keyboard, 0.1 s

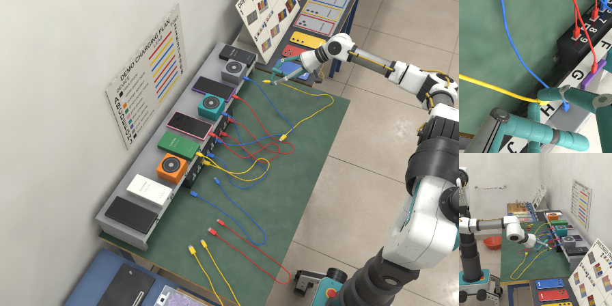R 153 1271 1176, -79 62 -3, -62 -79 -1, 35, tips 0 53 154, 9 4 198, -8 2 198. Base. Camera 1385, -1 83 55, 100 1 0

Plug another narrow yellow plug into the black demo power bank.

> a3 w10 e2 x15
